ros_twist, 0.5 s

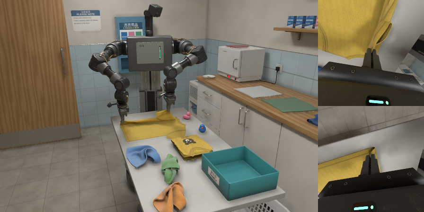R 496 -218 846, -21 -5 -98, -95 -23 22, 3. L 471 107 906, -22 -5 -97, -95 -23 22, 3. Base. Camera 2124 -52 1533, -94 5 -34, 6 100 -2

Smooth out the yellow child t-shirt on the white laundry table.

right_twist: {linear: {x: 0.023, y: 0.005, z: -0.022}, angular: {x: -0.02, y: 0.11, z: 0.00}}
right_gripper: {position: 0.000}
left_twist: {linear: {x: 0.077, y: 0.019, z: -0.083}, angular: {x: -0.02, y: 0.09, z: 0.00}}
left_gripper: {position: 0.000}
cmd_vel: {linear: {x: 0.000, y: 0.000}, angular: {z: 0.000}}
